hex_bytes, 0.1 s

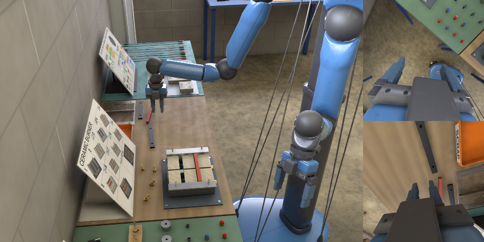R -132 915 1466, 1 100 -1, -100 1 5, 29. L 307 791 779, -15 96 -25, -54 14 83, 94. Base. Camera 1841, -1 56 83, 100 2 0

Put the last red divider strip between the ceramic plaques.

6C58A98477FC80681BB16800800800800800800000800800800
